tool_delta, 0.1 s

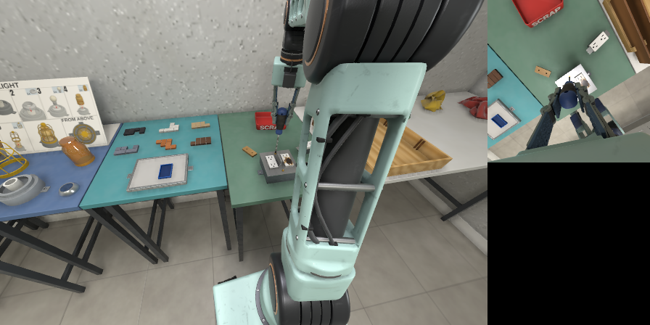R 131 329 541, 0 100 4, 98 1 -18, 31. Base. Camera 549, 0 71 70, 100 0 0

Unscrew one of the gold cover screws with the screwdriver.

R500500503502500440492
